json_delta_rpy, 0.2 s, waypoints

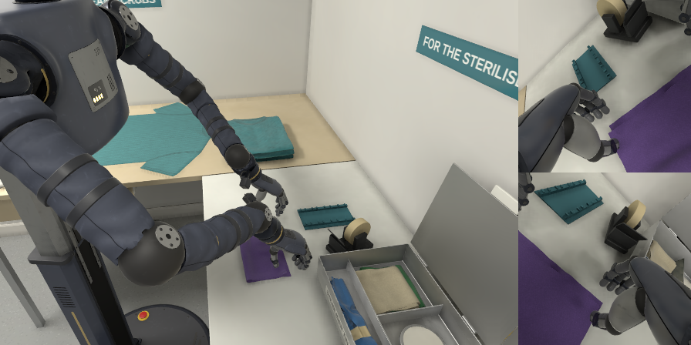R 520 -22 892, -7 0 -100, 92 40 -7, 41, tips 15 19 124, 21 75 125, 4 75 125, -13 76 121, -28 78 109. L 466 179 892, -6 -3 -100, -99 -14 6, 41, tips 15 -19 125, 21 -75 125, 4 -75 126, -13 -76 122, -28 -78 109. Base. Camera 496 -663 1611, -6 83 -56, 100 6 -1

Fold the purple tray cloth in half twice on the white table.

{"right": {"position": {"x": -3.8, "y": -1.9, "z": 2.8}, "rotation": {"roll": 0.0, "pitch": -0.5, "yaw": 4.0}, "grip": 0.44, "thumb": {"thumb_x": 0.1, "thumb_y": -0.4, "thumb_z": 0.0}, "index": {"index_x": 0.0, "index_y": 0.1, "index_z": 0.0}, "middle": {"middle_x": 0.0, "middle_y": 0.1, "middle_z": 0.0}, "ring": {"ring_x": 0.0, "ring_y": 0.1, "ring_z": 0.0}, "little": {"little_x": 0.0, "little_y": 0.2, "little_z": 0.0}}, "left": {"position": {"x": -3.9, "y": -2.7, "z": 1.9}, "rotation": {"roll": 0.1, "pitch": -0.1, "yaw": 0.5}, "thumb": {"thumb_x": 0.1, "thumb_y": 0.4, "thumb_z": 0.0}, "index": {"index_x": 0.0, "index_y": -0.1, "index_z": 0.0}, "middle": {"middle_x": 0.0, "middle_y": -0.1, "middle_z": 0.0}, "ring": {"ring_x": 0.0, "ring_y": -0.1, "ring_z": 0.0}, "little": {"little_x": 0.0, "little_y": -0.3, "little_z": 0.0}}, "base": {"forward": 0.1, "left": 0.0, "turn_left": 0.0}}
